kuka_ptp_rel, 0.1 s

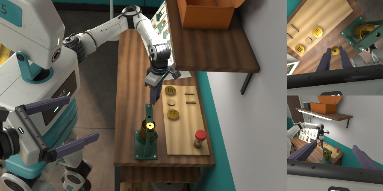R joints 73 55 4 122 -64 86 19, 330 -170 535, 46 85 -27, 87 -49 -7, 128. L joints 108 65 -96 115 -79 96 41, 401 298 178, 1 0 -100, -16 -99 0, 29. Torso joints 393. Base. Camera 624 -578 1154, -21 65 -73, 93 37 7

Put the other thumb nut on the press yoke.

R: PTP_REL {A1 -0.14, A2 0.00, A3 0.08, A4 0.06, A5 -0.01, A6 -0.02, A7 -0.03}
L: PTP_REL {A1 2.34, A2 0.00, A3 0.34, A4 2.66, A5 2.39, A6 1.05, A7 6.46}
L: GRIP(0.3)
